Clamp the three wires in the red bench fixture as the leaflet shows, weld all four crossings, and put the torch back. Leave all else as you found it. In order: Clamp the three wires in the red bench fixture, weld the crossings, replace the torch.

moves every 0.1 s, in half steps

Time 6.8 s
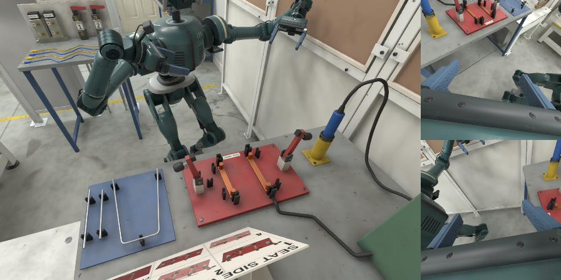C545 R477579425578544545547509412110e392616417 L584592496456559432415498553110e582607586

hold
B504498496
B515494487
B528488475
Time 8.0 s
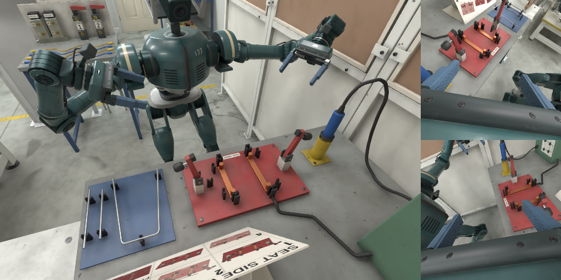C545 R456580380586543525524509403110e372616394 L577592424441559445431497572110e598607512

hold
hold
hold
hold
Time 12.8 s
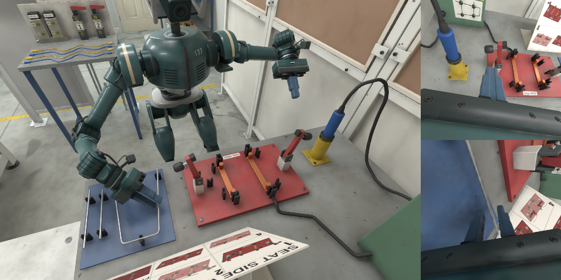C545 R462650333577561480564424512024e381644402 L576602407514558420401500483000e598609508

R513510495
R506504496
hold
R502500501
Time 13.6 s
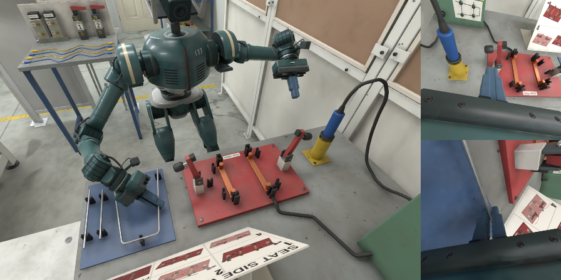C545 R465652332576561480564424512006e383645402 L576602407514558420401500483000e598609508

hold
hold
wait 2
R494480499
R488460497
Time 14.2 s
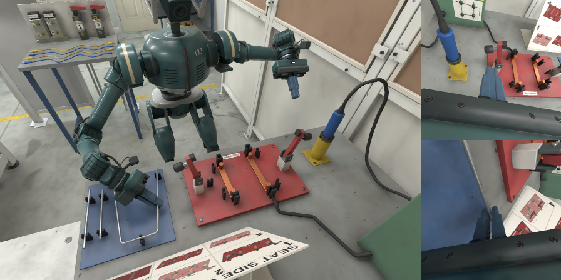C545 R464649332577561480564424512005e383644401 L576602407514558420401500483000e598609508

R483438494
R479424493
R479416493500500500500
R479416493500504500500
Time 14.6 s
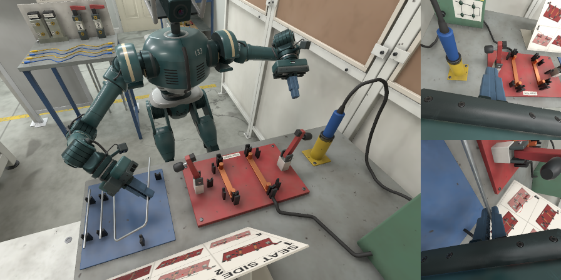C545 R459633331576561480564424511005e381637397 L576602407514558420401500483000e598609508

R480410491500516500500e499468482
R483406490501528498500
R491404496500534500500
R500406504500536500500
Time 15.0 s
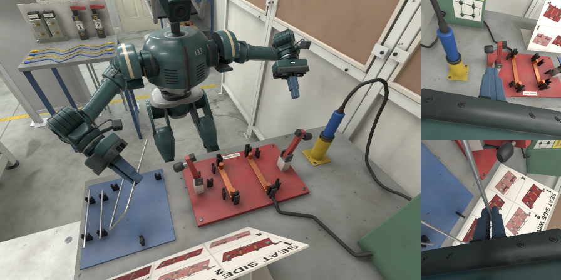C545 R456612330570561464565424497005e381629393 L576602407514558420401500483000e598609508

R514410517500536500500
R528418530500536500500
R541432540501536498500
R550444549501536498500e553468469
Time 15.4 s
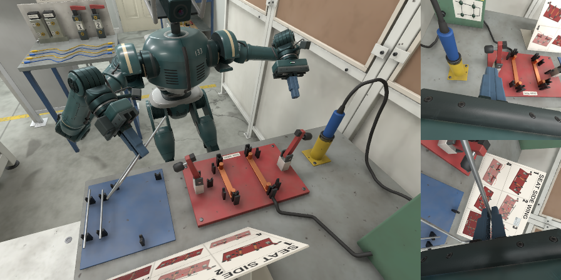C545 R463595337558561446561423478005e386620387 L576602407514558420401500483000e598609508

R554454555503534499500e569468468
R557458559502534501500e564450470
R559466559500536500500e553426476
R561472558501536498500e550412481
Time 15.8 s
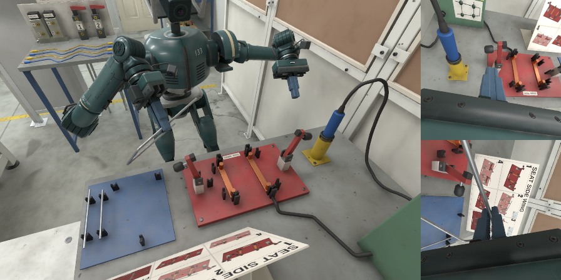C545 R475587349544562435554424464005e399609381 L576602407514558420401500483000e598609508

R564476557503534499500e560404488
R567482555503534499500e574402496
R573490548501536498500e581406506
R576500541501536498500e589412516
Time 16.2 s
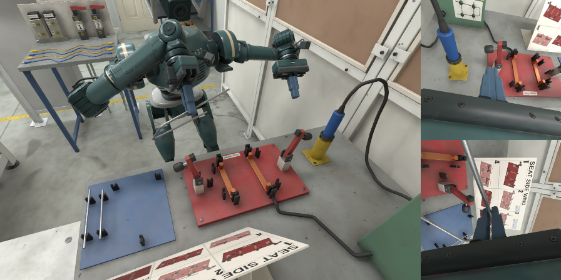C545 R492584362522563425539424448005e415587380 L576602407514558420401500483000e598609508

R580514527503536499500e591420526
R581528510503534499500e591434532
R576542493500534500500e587452535
R570554481501534498500e586466539
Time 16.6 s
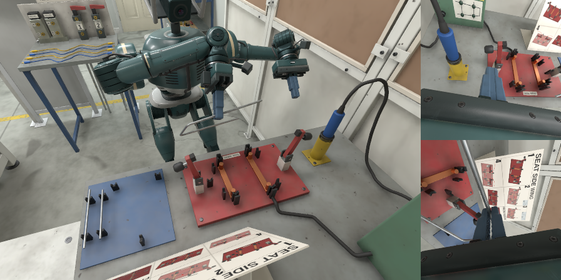C545 R510591363500564423523425438005e435573386 L576602407514558420401500483000e598609508

R563562472501534498500e585480541
R553562469501530498500e580488541
R535548476501520498500e556492532
R519534487501512498500
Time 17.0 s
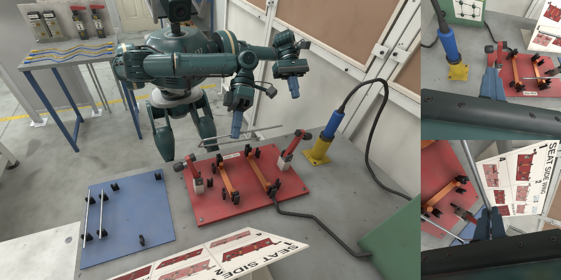C545 R520603358485564424509425435005e452569395 L576602407514558420401500483000e598609508

R507518494
hold
hold
hold
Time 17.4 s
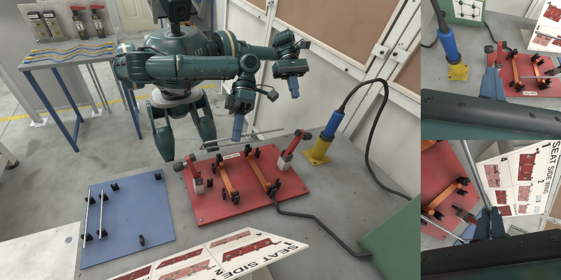C545 R520605357485564425508425434005e453570396 L576602407514558420401500483000e598609508

R505520498504498495500
R508542497505494489500
R509558495504490486500
R511562496507488485500 L500500500
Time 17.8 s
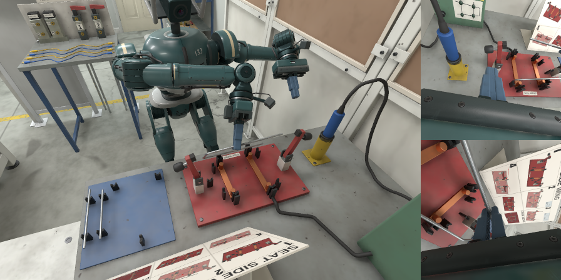C545 R522614356494567426506426432005e451574392 L576602407514558420401500483000e598609508

R508554497505490489500
R504542500502496495500
R504530502501498498500
R502522501
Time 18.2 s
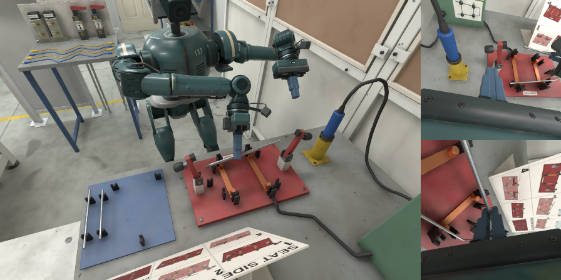C545 R523623356499569427505427431005e449579389 L576602407514558420401500483000e598609508

R502520490500502500500
R506522483501504503500
R510528478499506506500
R511534476499506508500
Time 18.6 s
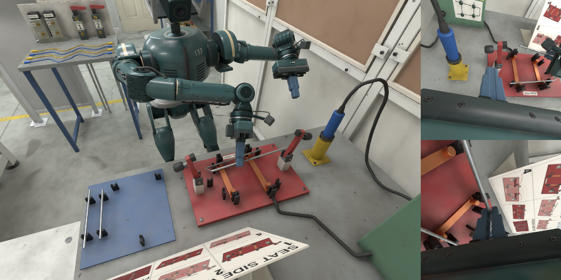C545 R525627352496568427504427432005e452582390 L576602407514558420401500483000e598609508

R508536477499506508500
R506538481499506506500
R507540485499504508500
R506542487500504509500
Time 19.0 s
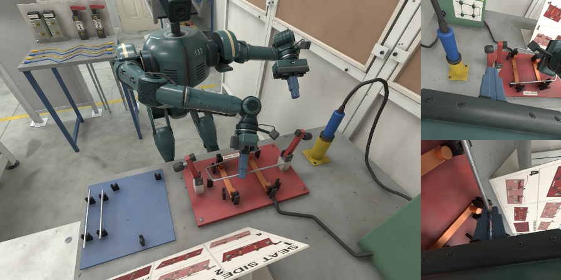C545 R527635346489566426506426433005e458587393 L576602407514558420401500483000e598609508

R504544491500504509500
R502544495499502508500
R501540498499502508500
R500536500499502508500
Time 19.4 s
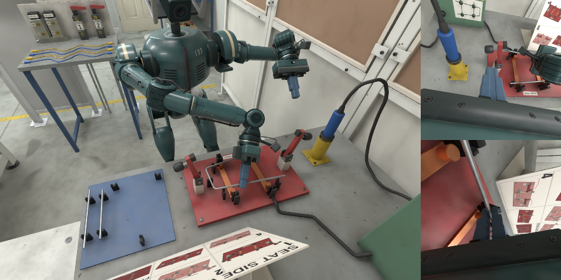C545 R528644344483564425509425434005e463594395 L576602407514558420401500483000e598609508

R501530503499500506500
R500522504500500504500
R500512504500500504500
R500506504
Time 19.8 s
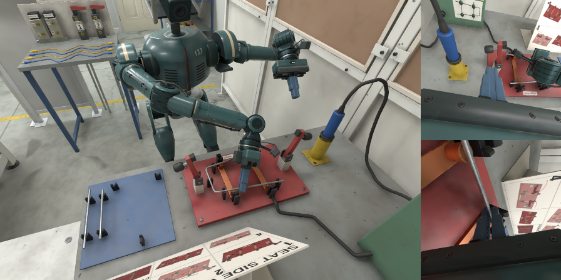C545 R528648344482563425511425435005e465597397 L576602407514558420401500483000e598609508

hold
hold
R500500500500500500500
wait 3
R500500500500500500519
hold
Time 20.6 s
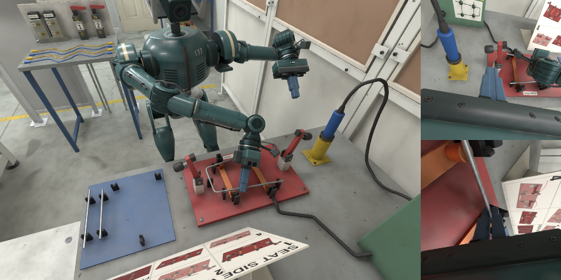C545 R528648344482563425511425435005e465597397 L576602407514558420401500483000e598609508

hold
hold
hold
hold
R501496507
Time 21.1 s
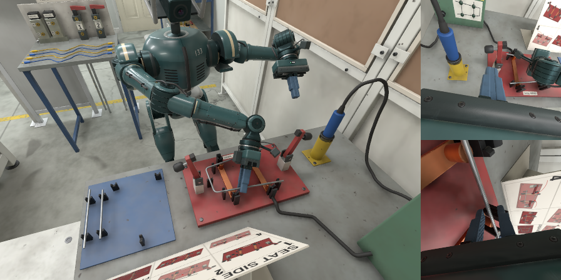C545 R528648344482563425511425435024e465597397 L576602407514558420401500483000e598609508

R505486522
R504472539502504496500
R497454556502510486503
R479444561500514476500
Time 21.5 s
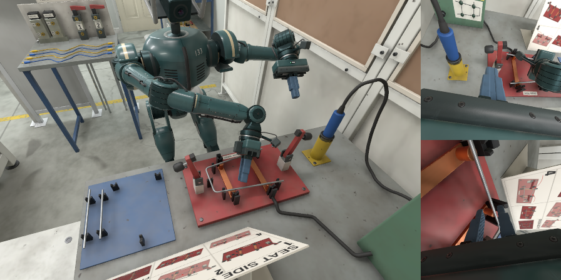C545 R528644350482564425508425434024e464592396 L576602407514558420401500483000e598609508

R451444555500516471500
R426450543502516470500
R410458529502516470500
R404464518502516470500
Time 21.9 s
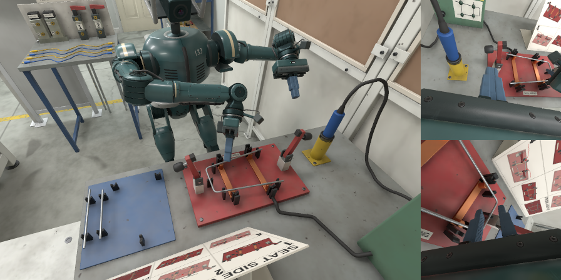C545 R514630362489568427481427435027e446583387 L576602407514558419401500483000e598609509

R401472510502516472500e393464474
R396480506503518473500e387466482
R394486501503518473500
R396494492503516473500
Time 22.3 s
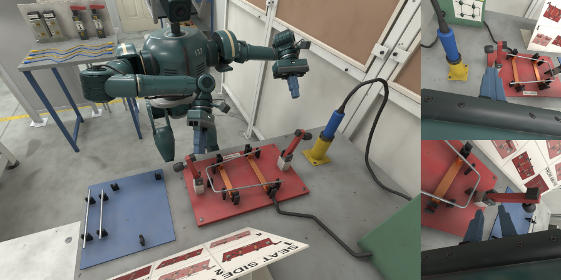C545 R491625363496570429458434437027e421577382 L576602407514558419401500483000e598609509

R396500483502516472500
R396508477501516474500
R401518471503516475500
R404522465503516475500
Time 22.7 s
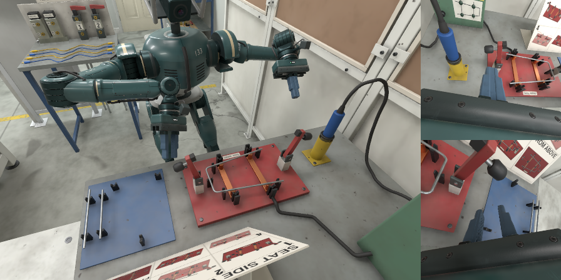C545 R469627358503571430438446443027e393583384 L576602407514558419401500483000e598609509

R405524462502514472500
R406524460502514472500
R406524460502516472500
R407524458502516472500
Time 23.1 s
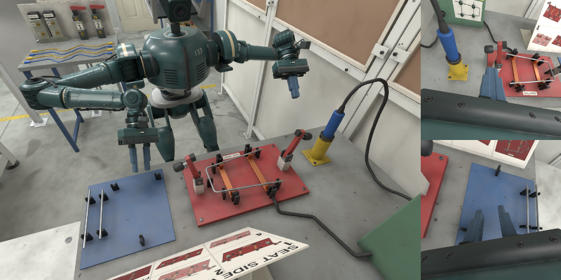C545 R447632349510571430422462450027e367593396 L576602407514558419401500483000e598609509

R407522458500516471500
R407520458500516471500
R406520460500516471500
R406520460501516470500
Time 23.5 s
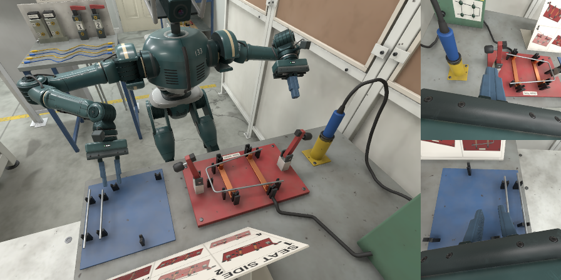C545 R427636340517568428410481461027e350600414 L576602407514558419401500483000e598609509

R408520461501516470500
R422520465501516474500
R450518475499510482500
R473514486500506489500
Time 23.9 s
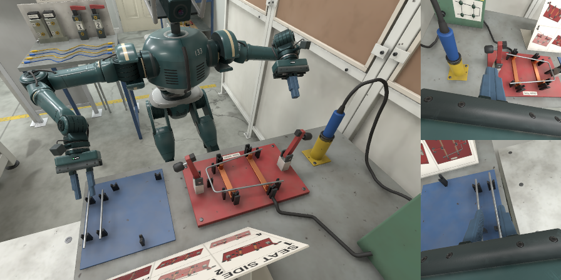C545 R411640333522564427405498470027e344601426 L576602407514558419401500483000e598609509

hold
hold
R500500500
hold
R502504496
